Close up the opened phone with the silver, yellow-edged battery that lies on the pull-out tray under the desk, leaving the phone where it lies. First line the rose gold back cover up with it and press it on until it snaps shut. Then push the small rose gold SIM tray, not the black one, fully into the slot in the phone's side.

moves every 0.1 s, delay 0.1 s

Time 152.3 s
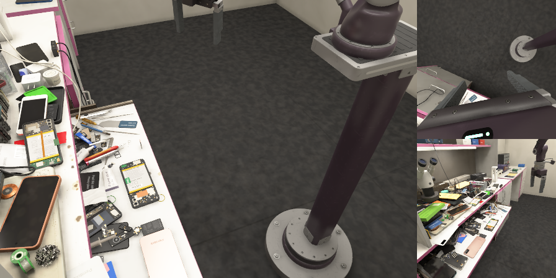C543 R493604467502599512586504450110e525491435

hold
R500501497500502500500
R500502491500504499500
R499506478499511499500
R498510462498519498496
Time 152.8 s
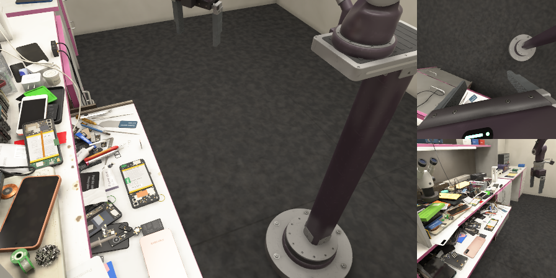C543 R493605465503599512584504446110e524491434

R498513451498525497500
R497516445498527497500
R497517443498527497500
R497517442499528497497
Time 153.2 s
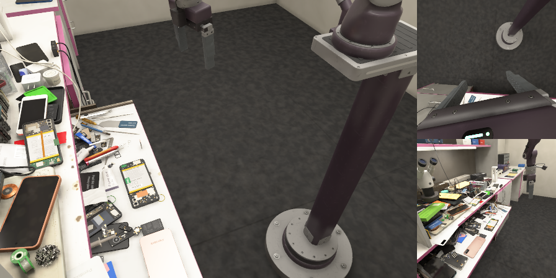C543 R492611444510599507560500420106e518494422

R496518442500528497500
R496519443501527497500
R495519443501526498500
R495520444502526498497
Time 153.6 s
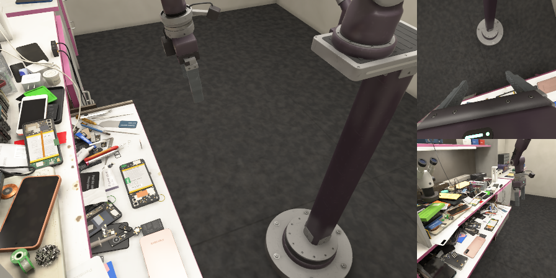C543 R491619420516599504523500403103e513501405

R495520445502526499500
R495521445502526500500
R494521445502526500500
R493522444502526500497
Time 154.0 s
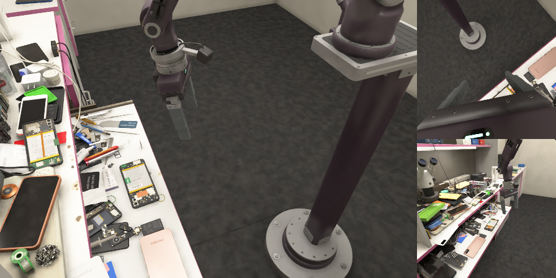C543 R489627397519598501485504401100e512510389

R493522446502525501500
R493523445502525502500
R493524445502525503500
R492525446501525504497
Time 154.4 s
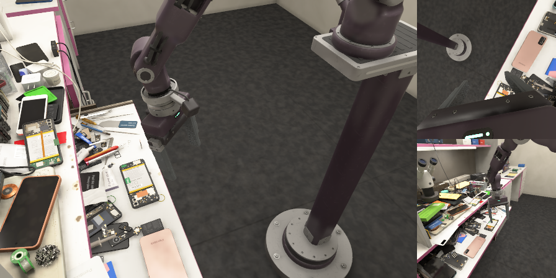C543 R487637374518598499450508414097e514522373

R491525445499525504500
R491525446498524504500
R491525446498524504500
R491526447497523504500
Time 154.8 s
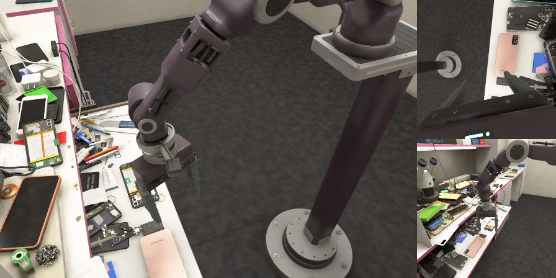C543 R484647351513599494423506437094e518536361

R490527452496520504500
R488528461496516503497
R489525474497510502497
R491522487498504502497
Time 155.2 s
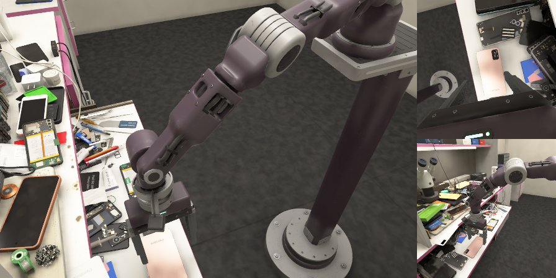C543 R480659333507599489408502460094e522553356

R492516496498501502497
R494508500
R497503500
hold
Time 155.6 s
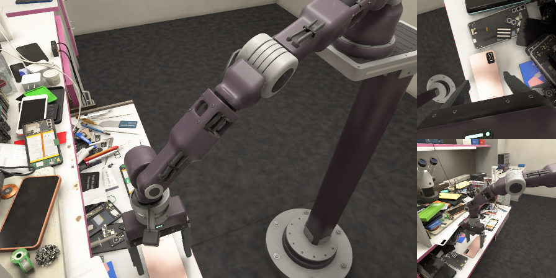C543 R478664331506599487408500462091e522563357

hold
R499500500
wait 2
R500503499
R501507498500500500497
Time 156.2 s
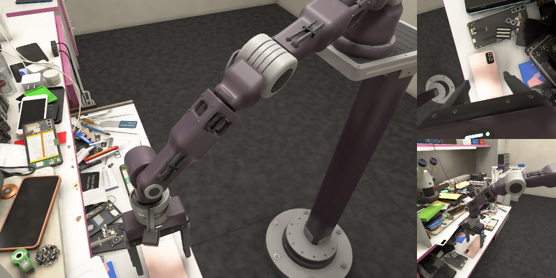C543 R478664331505599487408500462091e522563358

R501511498
R501513499
R500510500500500500500
R499505500
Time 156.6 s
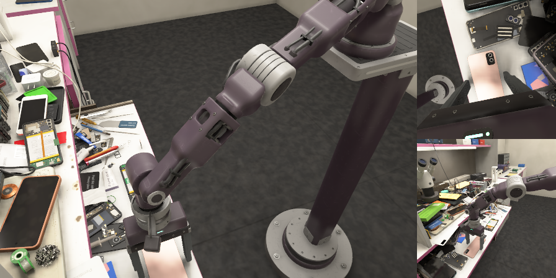C543 R478668330505599487408500462091e522568359

R500502500
hold
hold
R499500500500500500472
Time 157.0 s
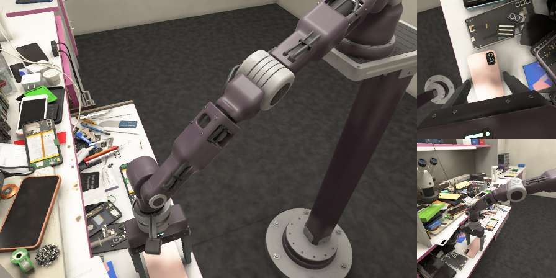C543 R478670330506599487408500462088e522570359

hold
R500500500
hold
hold
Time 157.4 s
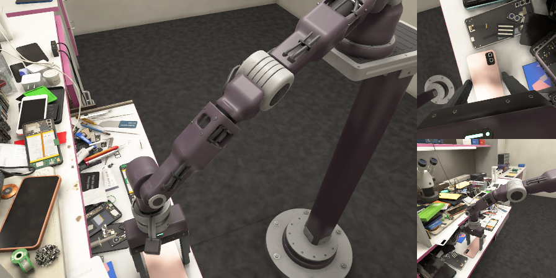C543 R478670330505599487408500462074e522570359

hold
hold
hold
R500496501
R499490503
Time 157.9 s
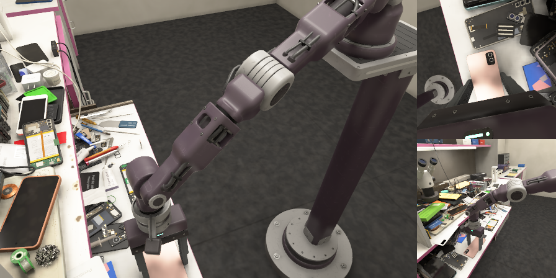C543 R478670330506599487408500462074e522570359

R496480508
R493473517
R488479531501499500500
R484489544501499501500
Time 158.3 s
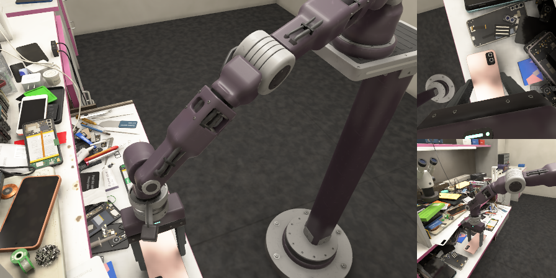C543 R477662334505599487408499462074e520560358

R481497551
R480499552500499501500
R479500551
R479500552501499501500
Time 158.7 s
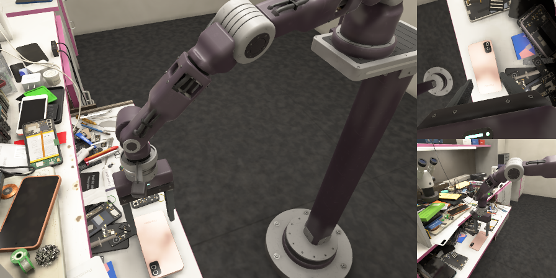C543 R470660351504599487408499461075e512553368

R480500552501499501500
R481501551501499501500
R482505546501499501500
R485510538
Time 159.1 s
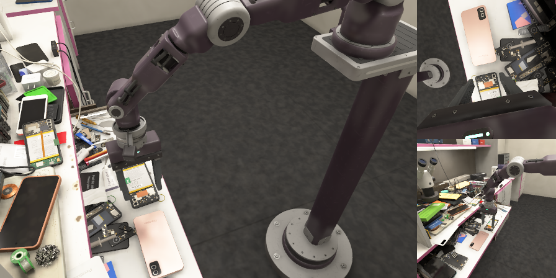C543 R460660375503599487409497459060e505554381

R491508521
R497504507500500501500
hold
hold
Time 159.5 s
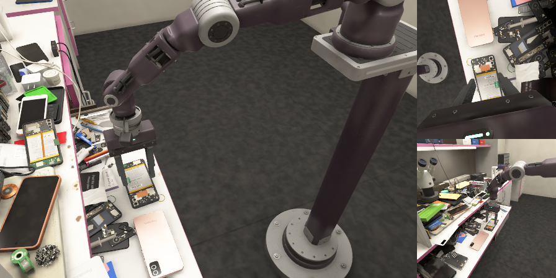C543 R456662385503599487409497458060e503558389

R501500497
R503500492500500500508
R507499481499500501500
R511499471499500501515
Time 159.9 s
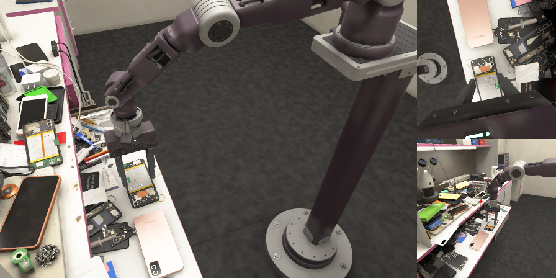C543 R456663384502599487409497458060e503558388

R514499464499501501500
R516499461499501501513
R516498460499501502500
R515498461499500501506
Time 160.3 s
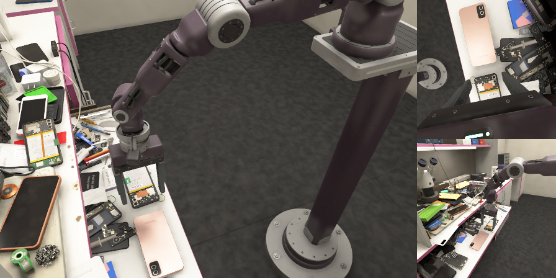C543 R462662369500599486409494459083e507553378

R515499460499500501500
R515499462499500501503
R514501465499500501500
R512503471
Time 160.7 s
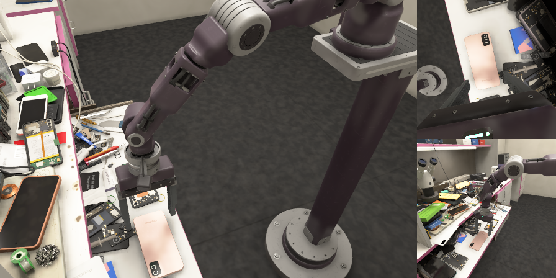C543 R469662353498599485409492460092e512551367

R509504478499500500500
R506504485
R503503491
R501501496
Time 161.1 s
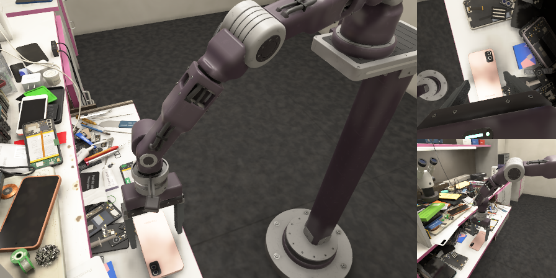C543 R472663344497599484409491460092e517553362

hold
R500500500
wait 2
R500504500
R500508500500501500497
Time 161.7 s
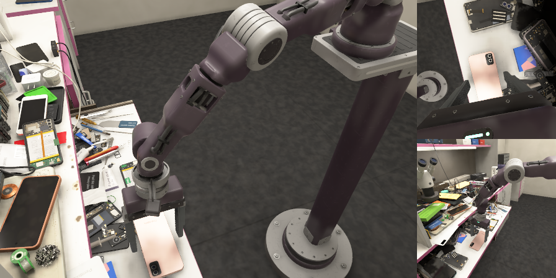C543 R473663342498599484409491460092e517553361

R500511500
R500512500500500501500
R500510500
R500505499
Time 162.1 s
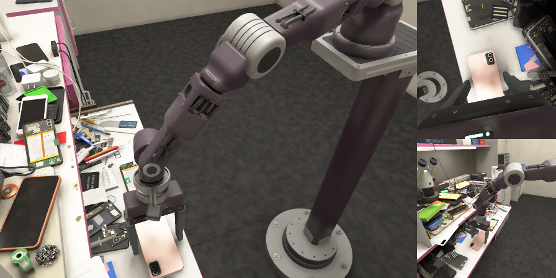C543 R473668342497599484409491460089e517558362

R500502500
hold
R500500500500500500471
hold
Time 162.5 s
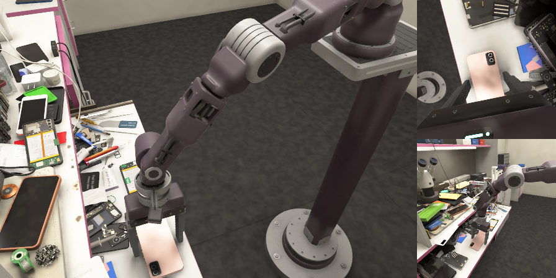C543 R473669342497599484409491460089e517559362

hold
hold
hold
hold
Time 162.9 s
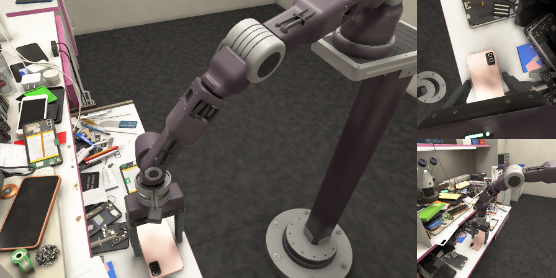C543 R473669342497599484409491460075e517559362

hold
hold
R500496501
R499490503
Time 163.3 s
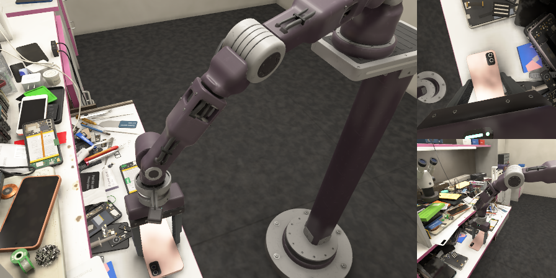C543 R473669342497599484409491460074e517559362

R497481508
R493474516
R488479530501500499500
R484490542502500498500
